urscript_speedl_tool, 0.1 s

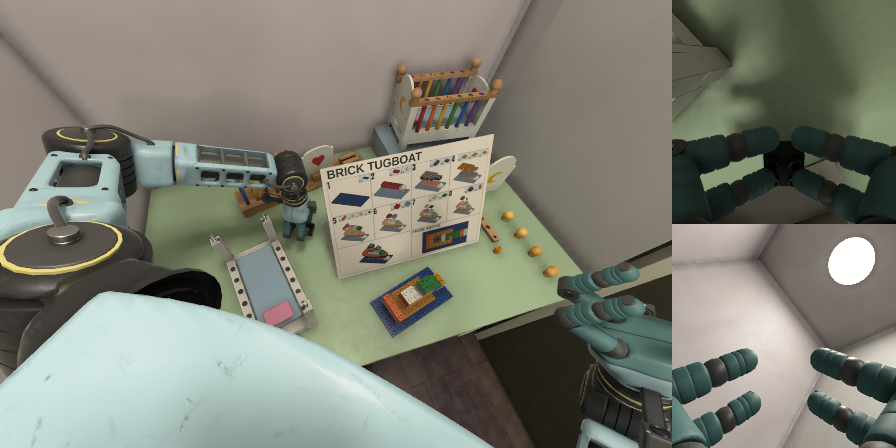R 264 190 68, -37 -85 38, 75 -51 -42, 34, tips 19 -25 109, 19 25 109, -19 25 110, -19 -25 110. L -97 618 385, 0 100 1, 21 -1 98, 7, tips 19 12 107, 19 -11 106, -19 -14 109, -19 14 109. Base. Head 29 57. Camera 659, 0 84 54, 100 0 0

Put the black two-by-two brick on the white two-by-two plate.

speedl(in_tool([0.000, 0.000, 0.000, 0.00, 0.00, 0.00]), a=5) # right
rq_move(178) # right
set_thumb([0.000, 0.000, 0.000]) # right
set_index([0.000, 0.000, 0.000]) # right
set_middle([0.000, 0.000, 0.000]) # right
set_ring([0.000, 0.000, 0.000]) # right
speedl(in_tool([0.000, -0.003, -0.028, 0.00, 0.00, 0.00]), a=5) # left
rq_move(255) # left
set_thumb([0.000, -0.022, -0.019]) # left
set_index([0.000, 0.030, -0.017]) # left
set_middle([0.000, 0.021, -0.030]) # left
set_ring([0.000, -0.021, -0.030]) # left
set_base([0.000, 0.000, 0.00])
set_head([0.00, 0.00])
